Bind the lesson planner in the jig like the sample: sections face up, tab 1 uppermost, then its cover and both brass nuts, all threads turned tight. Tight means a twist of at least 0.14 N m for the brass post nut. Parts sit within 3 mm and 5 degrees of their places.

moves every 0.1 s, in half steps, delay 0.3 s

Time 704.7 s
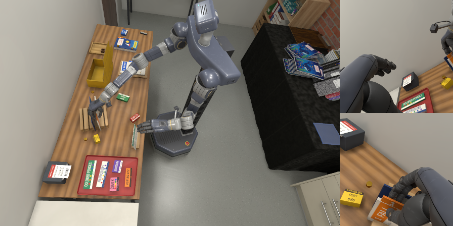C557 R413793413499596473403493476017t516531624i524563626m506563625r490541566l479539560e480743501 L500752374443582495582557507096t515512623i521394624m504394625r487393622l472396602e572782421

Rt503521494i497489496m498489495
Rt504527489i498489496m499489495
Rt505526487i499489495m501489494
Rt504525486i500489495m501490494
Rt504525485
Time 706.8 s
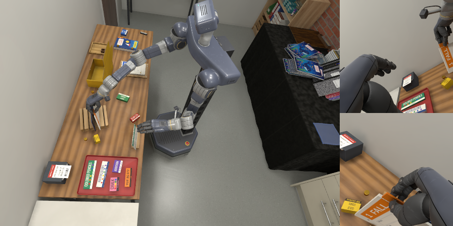C557 R413774413499596473403492476000t518544621i524557624m505557623r490541566l479539560e476737503 L500752374443582495582557507096t515512623i521394624m504394625r487393622l472396602e572783421

R519460559491516484500
R528504587486524477500
R532530598483528472500
R534532598483528472500
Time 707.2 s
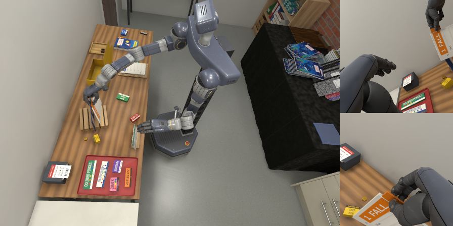C557 R415753415502596471402495479000t518545620i524557624m505557623r490541566l479539560e473729504 L500752374443582495582557507096t515512623i521394624m504394625r487393622l472396602e572782421

R536534599483528472500e526560574
R536536597483530472500e533558572
R534536596485530471500e540558565
R536534597483528470500e550558559
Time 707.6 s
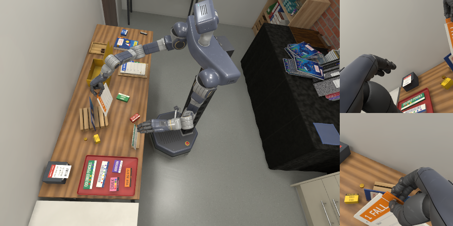C557 R421757434512590459401512498000t518545620i524557624m505557623r490541566l479539560e475740520 L500751374443582495582557507096t515512623i521394624m504394625r487393622l472396602e572782421

R536534597483528472500e557556554
R536536597483528472500e564554549
R536536597483528470500
R537534595485528473500
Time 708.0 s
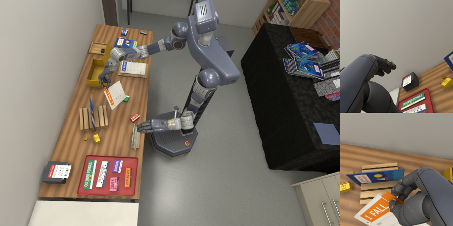C557 R429764455519581444407533516000t518545620i524557624m505557623r490541566l479539560e484754535 L500751374443582495582557507096t515512623i521394624m504394625r487393622l472396602e571783421

R534530586485526475500
R531528573486522477500
R522520555491516482500
R515514538494510489500
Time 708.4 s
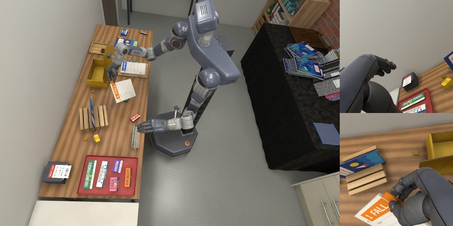C557 R436771475520569430421553530000t518545620i524557624m505557623r490541566l479539560e499765545 L500751374443582495582557507096t515512623i521394624m504394625r487393622l472396602e572782421

R509506518
hold
R502498500500500498500
hold
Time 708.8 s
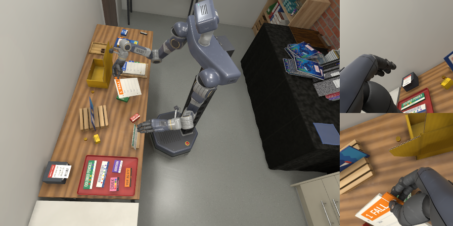C557 R441776488518560422433565534000t518545620i524557624m505558623r490541566l479539560e509771546 L500751374443582495582557507096t515512623i521394624m504394625r487393622l472396602e572782421

B500499500
B497492500
B491478500
B486464501
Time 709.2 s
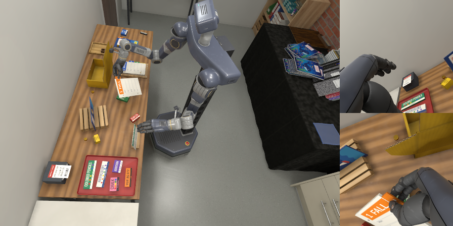C557 R441776489519560422434566535000t518545620i524557624m505558623r490541566l479539560e510771547 L500751374443582495582557507096t515512623i521394624m504394625r487393622l472396602e572782421

B483454501
B481450501
B482453501
B486463501
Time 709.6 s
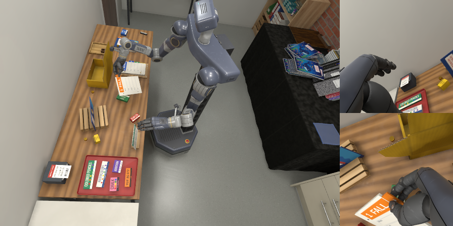C557 R441776496519560422433566535000t518545620i524557624m505558623r490541566l479539560e510771556 L500752381443582495582557508096t515512623i521394624m504394625r487393622l472396602e572782430

B491476501
hold
hold
hold
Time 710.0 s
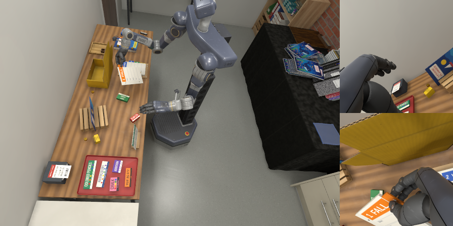C557 R442776520519559422433567534000t518545620i524557624m505558623r490541566l479539560e510771577 L501751406443582494582557507096t515512623i521394624m504394625r487393622l472396602e573782451

hold
hold
hold
hold
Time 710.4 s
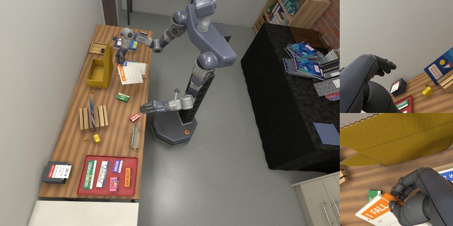C557 R442776519519560422433566534000t518545620i524557624m505558623r490541566l479539560e510771579 L501752405443582495582557508096t515512623i521394624m504394625r487393622l472396602e573782453

hold
hold
hold
R505504517497506495500
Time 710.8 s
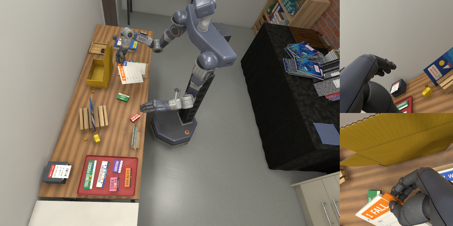C557 R442776521519559422433566534000t518545620i524557624m505558622r490541566l479539560e510771579 L501751407443582494582557508096t515512623i521394624m504394625r487393622l472396602e573782454

R509512538494512489500
R512522562489516484500
R514528576486520479500
R514534586484524477500
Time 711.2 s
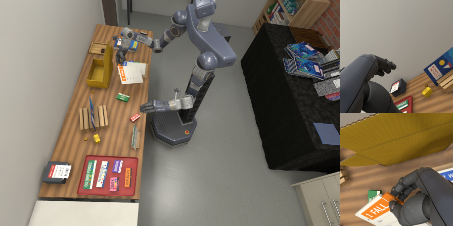C557 R442777522519559421435567535000t518545620i524557624m505558623r490541566l479539560e511772579 L501752406443582494582557508096t515512623i521394624m504394625r487393622l472396602e573782454

R513538590485526475500
R508540593485526473500
R506542593485526473500e515498517
R502542592485526475500
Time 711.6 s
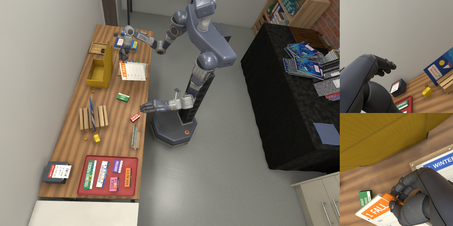C557 R444782537514548413451579536000t518545620i524557624m505558623r490541566l479539560e519775579 L501751407443582494582557508096t515512623i521394624m504394625r487393622l472396602e573782454

R501544590486526477500
R499546589486526477500
R497546587487524475500
R494544582488522477500
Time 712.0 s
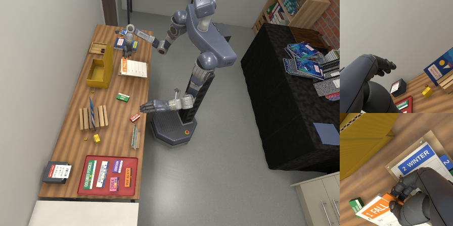C557 R445791557504535407475591533000t518545620i524557624m505558623r490541566l479539560e523775582 L501751407443582494582557508096t515512623i521394624m504394625r487393622l472396602e573782454

R494540574490520480500
R497530556491516484500
R499520536494512491500
R500508518
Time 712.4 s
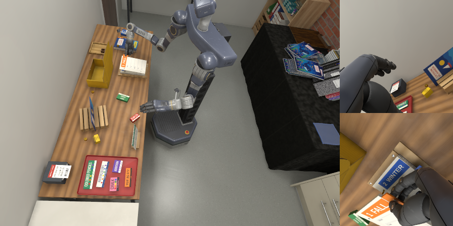C557 R443801576492526404497597526000t518545620i524557624m505558623r490541566l479539560e520772587 L501751407443582494582557508096t515512623i521394624m504394625r487393622l472396602e573782454

R501500504500502498500
R502498498
hold
hold
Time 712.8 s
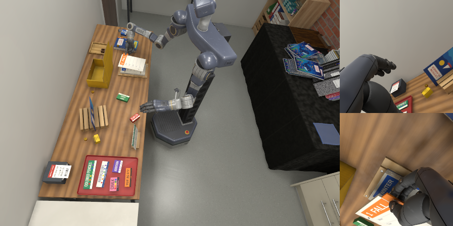C557 R442806586485521403506598521000t517545620i524557624m505558623r490541566l479539560e518769591 L501751407443582494582557508096t515512623i521394624m504394625r487393622l472396602e573782454

hold
hold
R503498496
hold
hold
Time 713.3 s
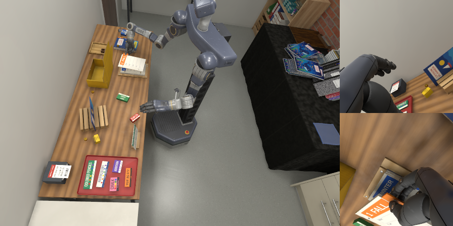C557 R442806586485522404507597521000t517545620i524557624m505558623r490541566l479539560e517769591 L501751407443582494582557508096t515512623i521394624m504394625r487393622l472396602e573782454

hold
R500508498500492498500
R500516498502486498500
R498520498504484499500
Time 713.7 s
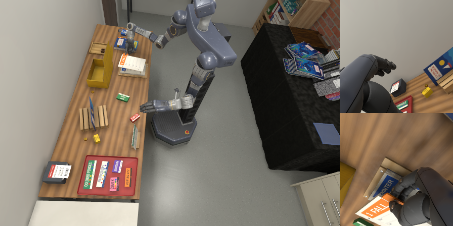C557 R442807585485522404507597521000t517545620i524557624m505558623r490541566l479539560e518769591 L501751407443582494582557508096t515512623i521394624m504394625r487393622l472396602e573782454

R499520496505484497500
R500518498
R502518498502496500500
R504514499
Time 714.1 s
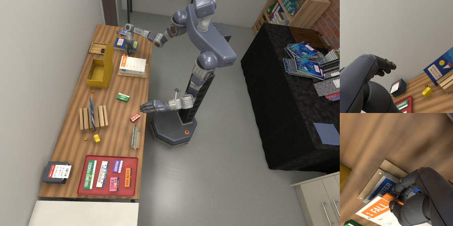C557 R442811585495525403506597524000t517545620i524557624m505558623r490541566l479539560e514767592 L501751407443582494582557508096t515512623i521394624m504394625r487393622l472396602e573782454

R504512499
R502508498
R499504496
R499502496
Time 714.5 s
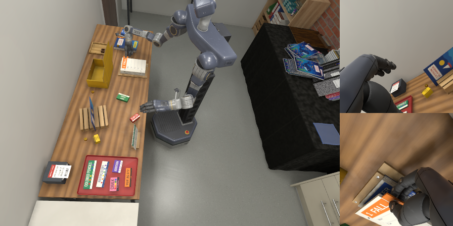C557 R442815585498526403505596526000t517545620i524557624m505558623r490541566l479539560e512766592 L501751407443582494582557508096t515512623i521394624m504394625r487393622l472396602e573782454

R503504496
R504504499
R504504501
R502502502
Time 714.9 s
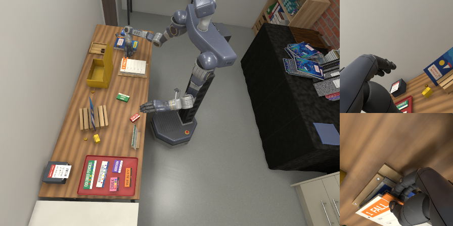C557 R442816584498526403505596526000t517545620i524557624m505558623r490541566l479539560e512766592 L501751407443582494582557508096t515512623i521394624m504394625r487393622l472396602e573782454

R502502500e498496508
R502504498
R502506498
hold
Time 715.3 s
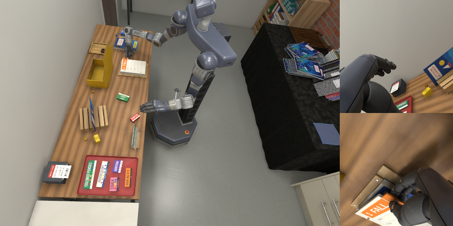C557 R442818584498526403505596526000t517545620i524557624m505558623r490541566l479539560e512766592 L501751407443582494582557508096t515512623i521394624m504394625r487393622l472396602e573782454

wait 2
Rt502512494i499494497m500494497
Rt500501500i500499500m500499500
Rt500499500i500502500m500502500
Rt500499500
R502500498504500499500
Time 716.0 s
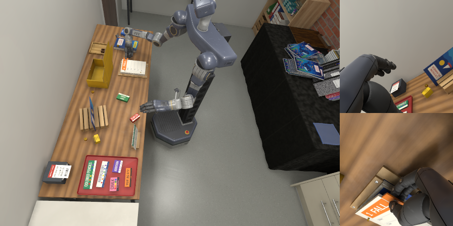C557 R442819584498526403505596526000t517544620i524557624m505558623r490541566l479539560e512765593 L501751407443582494582557508096t515512623i521394624m504394625r487393622l472396602e573782454

R502502498512500500500
R502506498524500501500
R502508498533500498500
R503508496535500499500
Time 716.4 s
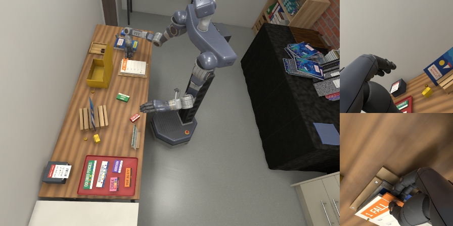C557 R442819584498528404506596528003t517542621i524560624m505561623r490541566l479539560e512766593 L501751407443582494582557508096t515512623i521394624m504394625r487393622l472396602e573782454

R501508496533500500500
R498506500522500500500
R491502506512500500500i500499500
R485500513t500500499m500498499
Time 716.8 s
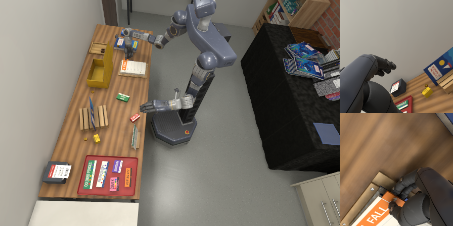C557 R442822584498550413506587550003t517542621i524560624m505561623r490541566l479539560e516769590 L501751407443582494582557508096t515512623i521394624m504394625r487393622l472396602e573782454

R482500519502500500500t498493503i500502501m501503502
R482496519t499498501i499501500m501501501r500500498l500501498
R482490517t499501500i499499499m501499500r500500497l501500497
R488474512t499494502i500501501m501500501r500500501l500500501
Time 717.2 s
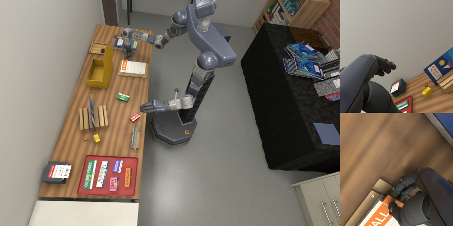C557 R439823586498557418506582557004t517541621i524560624m505561623r490541566l479539560e515769590 L501751407443582494582557508096t515512623i521394624m504394625r487393622l472396602e573782454

R497448507m500500501r500500502l500500502
R500422500502498502500t499492502l500500502e503490515
R504404491503494505500e505492515
R506406467506484513500
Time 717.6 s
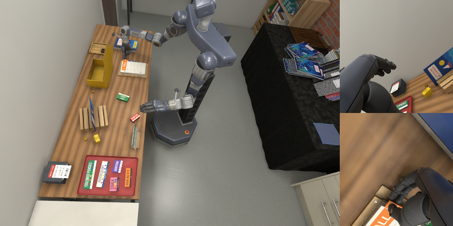C557 R436819590498557418506582557010t516537623i523561625m506562625r490540565l479539559e511765592 L501751407443582494582557508096t515512623i521394624m504394625r487393622l472396602e573782454

R506424436510472522500
R509440412511464529500
R509446402512460533500
R510450406512462531500e514516482
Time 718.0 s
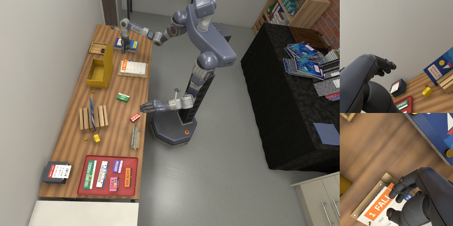C557 R436800585500560420495580560016t515531624i524562626m506562625r490541566l479539560e512765594 L501751407443582494582557508096t515512623i521394624m504394625r487393622l472396602e573782454

R509456420511468527500e508510489
R508466438508474522500
R504478456505482515500
R503488474502490509500
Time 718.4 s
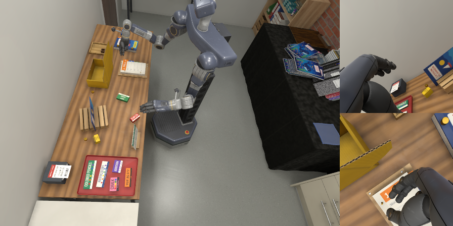C557 R438789565507569428461568562016t515531624i524562626m506562625r490541566l479539560e516769589 L501752407443582494582557508096t515512623i521394624m504394625r487393622l472396602e573782454

R502494490
hold
hold
hold
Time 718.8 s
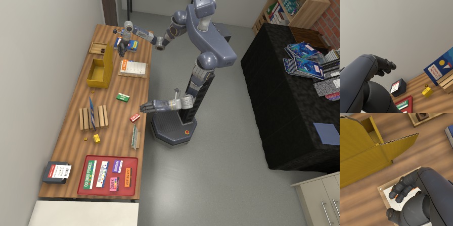C557 R438786557508573432447561559016t515531624i524562626m506562625r490541566l479539560e517771587 L501751407443582494582557508096t515512623i521394624m504394625r487393622l472396602e573782454

hold
B500501500
B502508504
B504520512
B507535520
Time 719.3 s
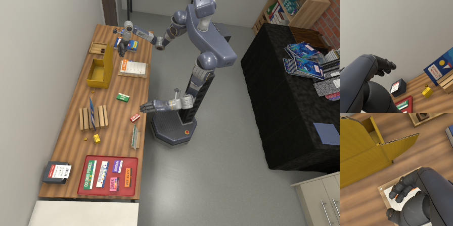C557 R438785557508573432447561559016t515531624i524562626m506562625r490541566l479539560e516771587 L501751407443582494582557508096t515512623i521394624m504394625r487393622l472396602e573782454

B509547526
B510554529
R505496493 B510557531
B510556531
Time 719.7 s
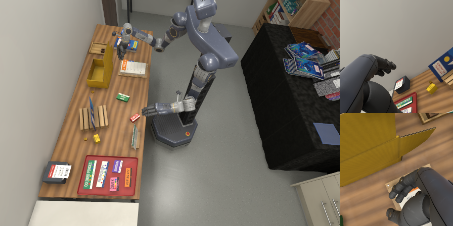C557 R438786546510572431446562557016t515531624i524562626m506562625r490541566l479539560e515771577 L505751398443582492581557510096t515512623i521394624m504394625r487393622l472396602e576782445

B509550528
B508540523
B506527516
B503513508
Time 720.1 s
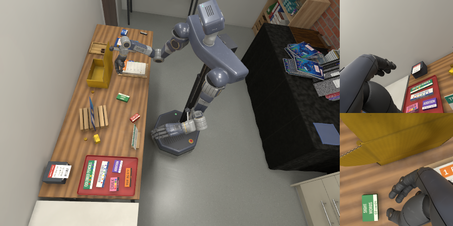C557 R441785506517573434440561552016t515531624i524562626m506562625r490541566l479539560e514771547 L522752364444582487580557518096t515512623i521394624m504394625r487393622l472396602e587782421

hold
hold
hold
hold
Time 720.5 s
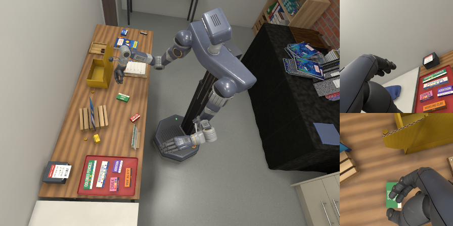C557 R443785485520573435438561549016t515531624i524562626m506562625r490541566l479539560e515771530 L531752348445582485579557522096t515512623i521394624m504394625r487393622l472396602e593782408

hold
hold
hold
hold
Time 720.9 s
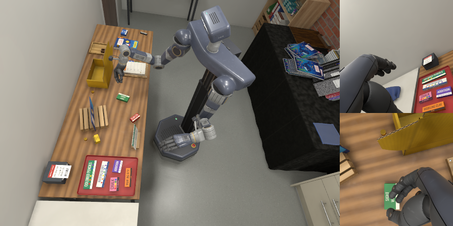C557 R443785488520572434438561549016t515531624i524562626m506562625r490541566l479539560e514771531 L531751351445582484579557522096t515512623i521394624m504394625r487393622l472396602e593782409

R492498488501494504500
R484496468502488511500
R471494448504480519500
R462492434506474524500
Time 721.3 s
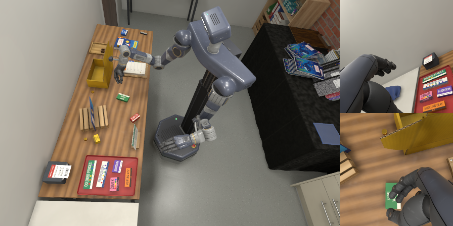C557 R443785487520573434438561549016t515531624i524562626m506562625r490541566l479539560e514771530 L531751350445582484579557522096t515512623i521394624m504394625r487393622l472396602e593782408

R454492424507468528500
R447494418508466532500e456478485
R441496415508464534500e454474483
R439498415506464534500e456472477
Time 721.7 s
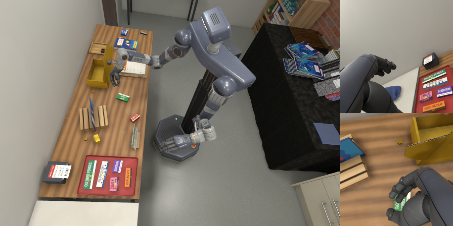C557 R437784477520577440425551541016t515531624i524562626m506562625r490541566l479539560e509769528 L531751350445582484579557522096t515512623i521394624m504394625r487393622l472396602e593782408

R436500418506464534500
R436502422508464534500
R433504424508464534500
R433506428506464534500
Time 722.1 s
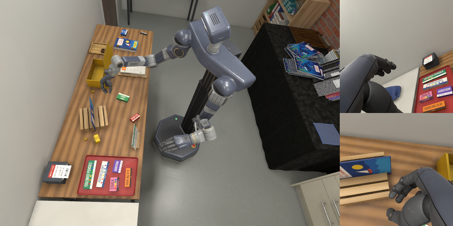C557 R423784459516585449407530520016t515531624i524562626m506562625r490541566l479539560e499763524 L531751350445582484579557522096t515512623i521394624m504394625r487393622l472396602e593782408

R439506437504470531500
R449504449505476525500e470470466
R465502463502482519500e477474473
R476502477502488513500
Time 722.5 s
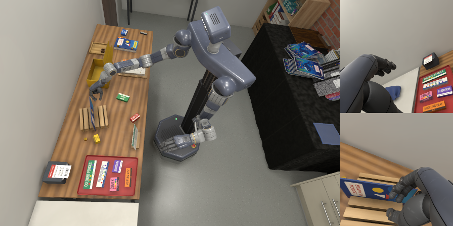C557 R408785442508590458400506493016t515531624i524562626m506562625r490541566l479539560e490756516 L531751350445582484579557522096t515512623i521394624m504394625r487393622l472396602e593782409

R490500490500494508500
hold
hold
hold
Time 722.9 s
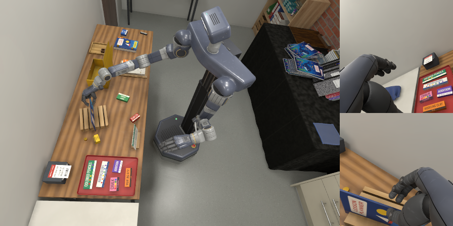C557 R399787433501592461403492479016t515531624i524562626m506562625r490541566l479539560e485751509 L531751350445582484579557522096t515512623i521394624m504394625r487393622l472396602e593782409

R500518502
R500536502
R502540500
R502532500
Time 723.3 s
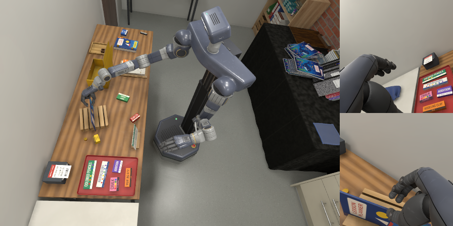C557 R399787433500592461403490478016t515531624i524562626m506562625r490541566l479539560e485751509 L531751350445582484579557522096t515512623i521394624m504394625r487393622l472396602e593782409

R504528501
R504522501
R502512500
hold
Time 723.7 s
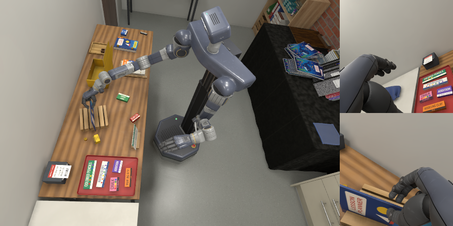C557 R398794433500592461403490478016t515531624i524562626m506562625r490541566l479539560e486753508 L531751350445582484579557522096t515512623i521394624m504394625r487393622l472396602e593782409

hold
hold
Rt502517497i497489496m498489495
Rt505527489
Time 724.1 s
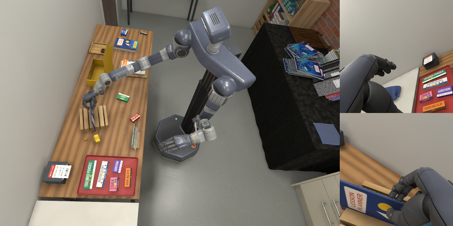C557 R398798433500592461403490478016t515531624i524562626m506562625r490541566l479539560e487754507 L531751350445582484579557522096t515512623i521394624m504394625r487393622l472396602e593782409

Rt505526488i498489496m499489495
Rt505525486i499489495m501490494
Rt505525485i500489495
Rt504525485
hold
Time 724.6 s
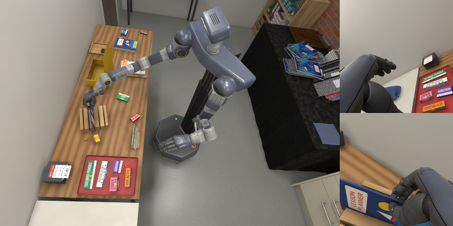C557 R398798433500592461403490478000t516542622i521556624m504556622r490541566l479539560e487754507 L531751350445582484579557522096t515512623i521394624m504394625r487393622l472396602e593782409

hold
hold
R504478501
R504458501
R502446502
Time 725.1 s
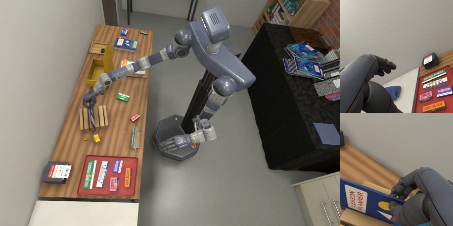C557 R398798433500592461403490478000t517543621i523556623m505556622r490541566l479539560e487754507 L531751350445582484579557522096t515512623i521394624m504394625r487393622l472396602e593782409

R504442503
R510432510496504497500e490484518
R522432521493510493500e496492530
R547462542487520483500
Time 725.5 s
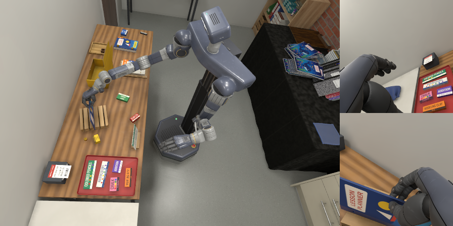C557 R398791433499592461403490478000t517543621i523556623m505556622r490541566l479539560e486752508 L531751350445582484579557522096t515512623i521394624m504394625r487393622l472396602e593782409

R569496562480528476500
R580514573479532473500
R582518573477534473500
R582518573477536473500e586560529
